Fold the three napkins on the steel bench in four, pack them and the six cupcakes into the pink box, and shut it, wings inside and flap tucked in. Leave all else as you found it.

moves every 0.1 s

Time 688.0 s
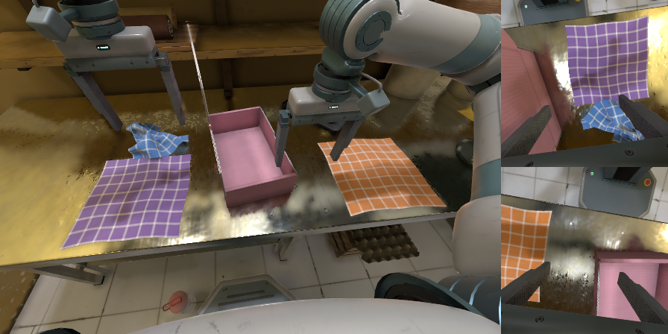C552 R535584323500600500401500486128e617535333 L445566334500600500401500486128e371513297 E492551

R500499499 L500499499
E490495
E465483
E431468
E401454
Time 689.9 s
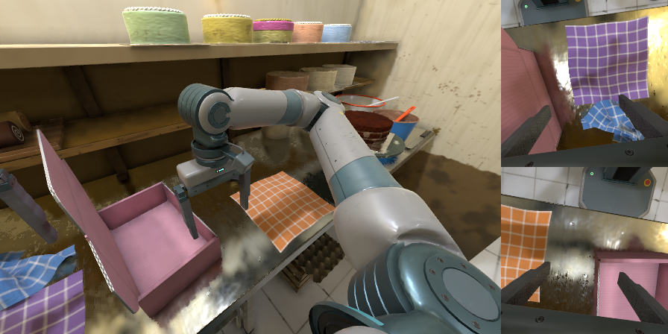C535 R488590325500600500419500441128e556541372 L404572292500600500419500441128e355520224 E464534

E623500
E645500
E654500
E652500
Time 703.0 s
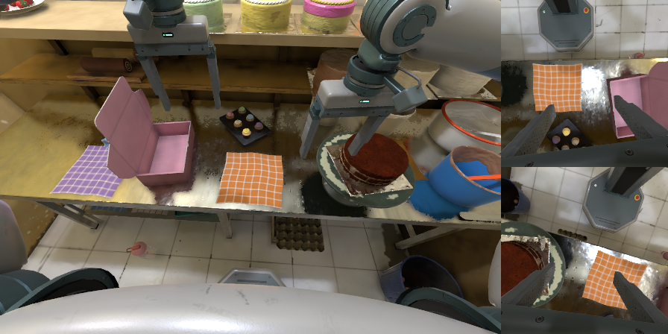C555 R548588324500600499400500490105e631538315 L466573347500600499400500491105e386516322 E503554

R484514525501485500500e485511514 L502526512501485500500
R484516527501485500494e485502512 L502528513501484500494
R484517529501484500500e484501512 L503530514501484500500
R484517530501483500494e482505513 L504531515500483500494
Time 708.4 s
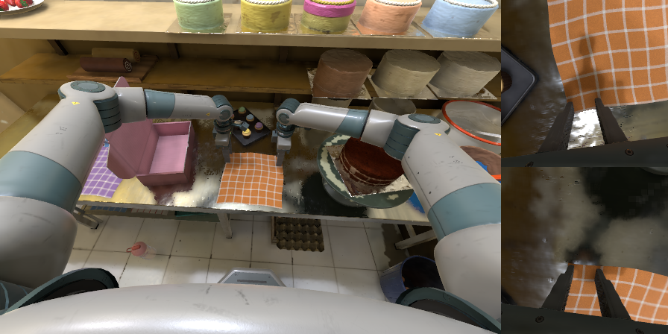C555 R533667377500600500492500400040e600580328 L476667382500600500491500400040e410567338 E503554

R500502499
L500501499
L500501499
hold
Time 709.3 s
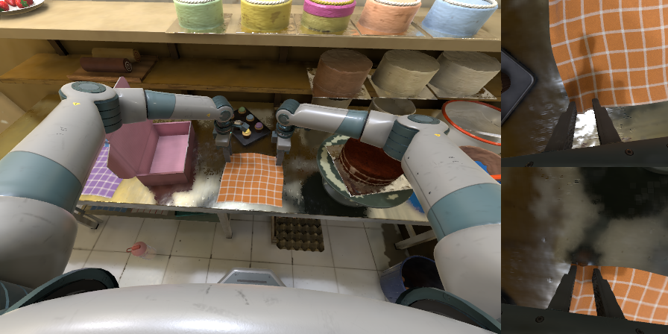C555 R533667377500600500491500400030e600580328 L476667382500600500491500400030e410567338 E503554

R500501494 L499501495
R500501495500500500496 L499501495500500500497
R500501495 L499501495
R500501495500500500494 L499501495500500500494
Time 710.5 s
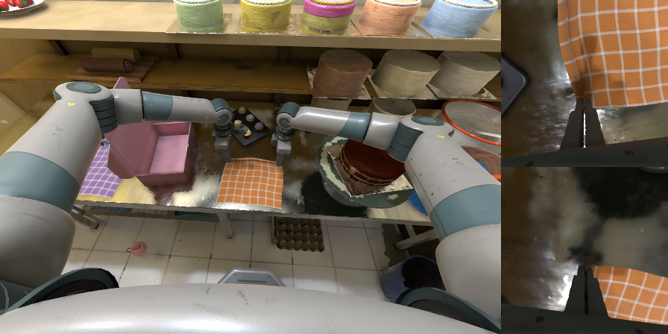C555 R533667373500600500492500400002e603581327 L476667378501600500492500400004e408567338 E503554

hold
L500500497500500501495
hold
hold
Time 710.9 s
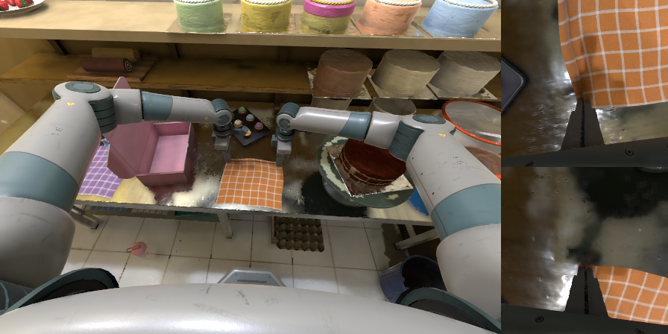C555 R533667373500600500492500400002e603580328 L476667377500600500492500400002e408566338 E503554

hold
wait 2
R500495497 L500495496
R500490494 L499490494
R500483492501500500500 L499483491501500499500
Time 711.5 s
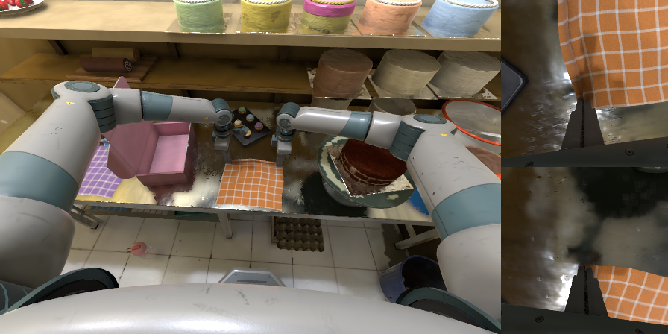C555 R533666372500600500492500400002e603579327 L476666376500600500492500400002e407566337 E503554

R499478490502500500500 L499478489502500499500
R499477488502500499500 L499477487
R498478486502500499500 L499478486502500500500
R499480484502500499500 L498480485503500500500
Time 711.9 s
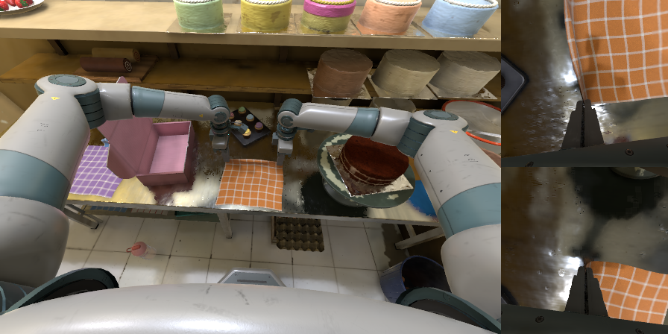C555 R533659369500600503492503400002e606576327 L475659373501600502492502400002e403562337 E503554

R499482483503500500500 L498482483503500500500
R498484480503500500500 L498484480503500500500
R498485478504500500500 L498485478503500500500
R498486476504500500500 L498485476504500500500
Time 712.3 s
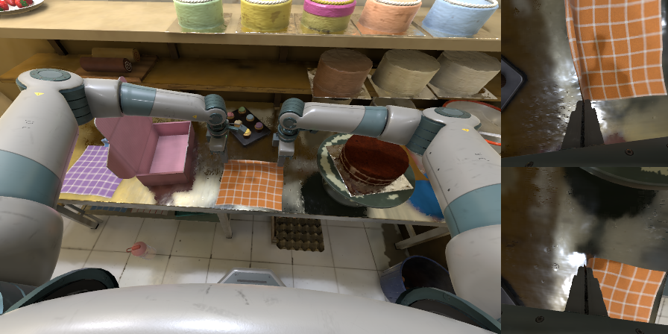C555 R532654362501600506492506401002e609574326 L475654367501600506492506401002e399558335 E503554

R498487475504500500500 L498487475504500500500
R498490474504500499500 L498490474504500500500
R498493475504500499500 L498494475504500499500e491495496
R498497475505500499500 L498497475505500499500e492499496
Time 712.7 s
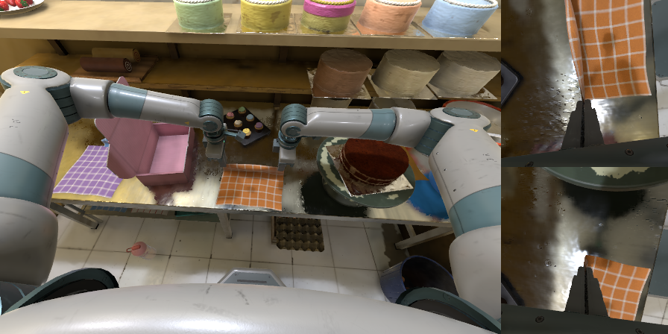C555 R531650354501599512492512401002e612573325 L474650359501599511492511401002e395556333 E503554

R498500475505500500500 L498500475505500499500e492501496
R498504474505500500500 L498503475506500500500
R498506474506500499500 L498506475506500500500
R498509475506500499500 L498509475506500500500
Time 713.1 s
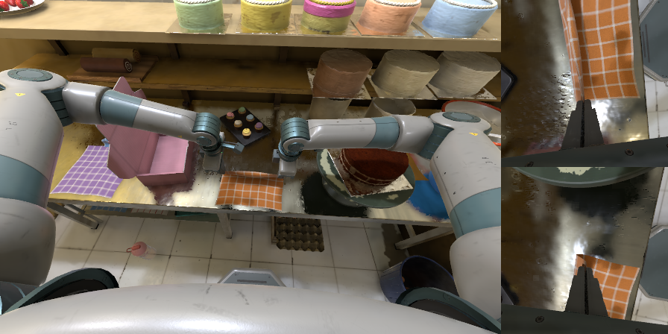C555 R531651346501598518492518402002e614575324 L473651351502598518492518402002e392557332 E503554

R497510476507500499500e497511499 L498511475506500499500
R497511478507500499500 L498511478507500499500
R498512480507500499500 L498512480508500499500
R499514482508500499500 L498514482509500500500
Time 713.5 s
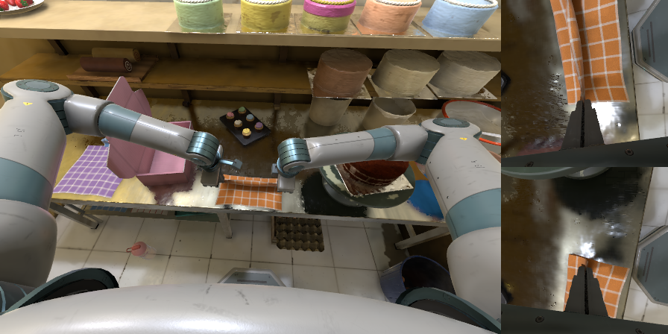C555 R530655339503597526492526404002e612579323 L473655344503597526492526404002e391563331 E503554

R499516484509500499500 L499516484510500500500
R499518485511500499500 L499518485511500499500
R499519487511500499500 L499519487511500499500e503527496
R499517489510500499500 L499517489510500499500
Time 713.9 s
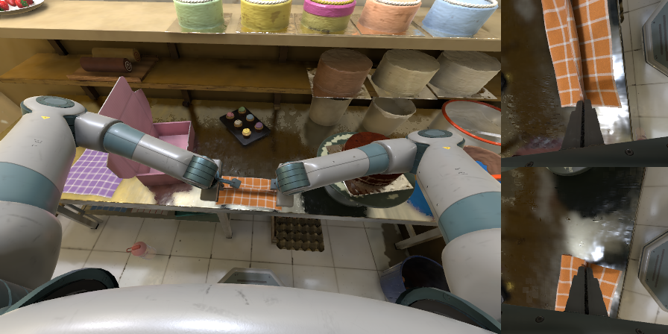C555 R530661334503593537492537407002e610587322 L472661339503593537492537408002e392572330 E503554

R499514492508500499500 L500514492508500499500
R500508495 L500508494
R500504497
R501501498501500500500 L500500499501500500500
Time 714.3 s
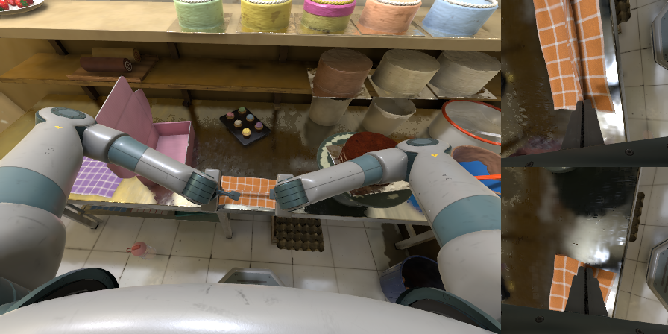C555 R530665332504590543492543410002e609592320 L472665337504590543493544410002e393577329 E503554

hold
hold
hold
hold
R500498498496500501510 L500499498496500500510
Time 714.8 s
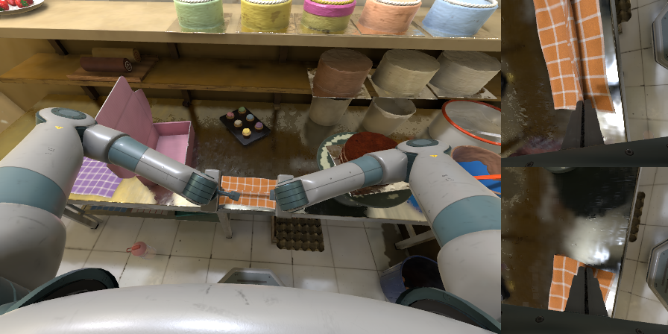C555 R530665332504590544492544410002e609592320 L472665337504590544493544410002e393577329 E503554

R500498497491500501508 L500498497491500501508
R500497497488500501500 L500497497488500501500
R499498496487500501508 L501497496487500501508
R499498495486500502500 L500498494486500501500
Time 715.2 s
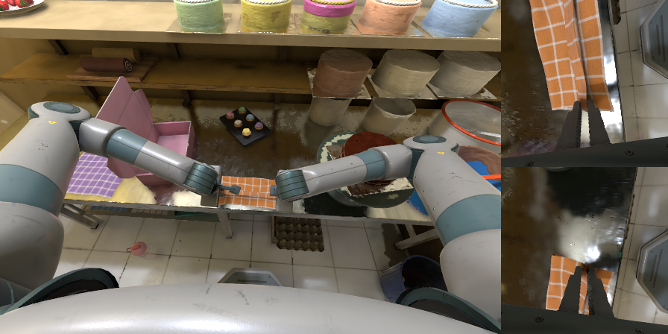C555 R530664331503594533492533406020e610589321 L472664336503594533492533406012e392573329 E503554

R499498493486500502510 L499498493486500502518
R499498492485500502500 L499499491485500502500
R499498492486500501511 L500498492485500501511e503485504
R500499492487500501500 L500499492486500501500
